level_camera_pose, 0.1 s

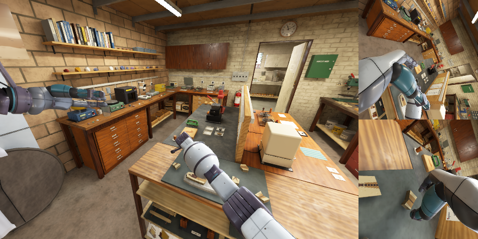R 97 628 797, 46 88 6, -12 0 99, 46, tips 21 13 153, 21 103 155, 8 54 92. L -273 107 441, 88 14 45, 47 -35 -81, 119, tips 21 14 152, 30 -130 154, 6 -130 154. Camera 699, 0 39 92, 100 0 0
R524657449546588506488500599046t500500500i500500500m500500500 L432527360588514545547465419119t500500500i500500500m500500500

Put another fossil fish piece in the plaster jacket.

R524660449547588507487499599045t500501500
